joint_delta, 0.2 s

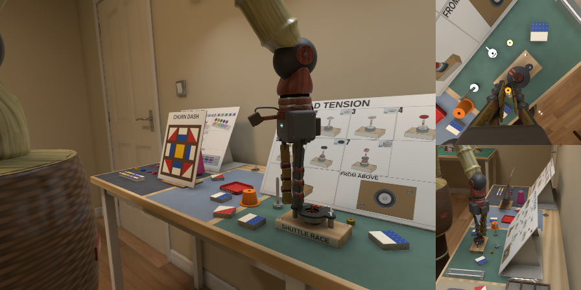R joints 10 23 35 88 0 34 9, 591 -94 66, -1 0 -100, -32 -95 0, 15. Torso joints 248. Base. Camera 271 -515 251, 34 93 -13, 93 -35 -5

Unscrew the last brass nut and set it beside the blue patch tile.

R498500499499496502230486 B500500500
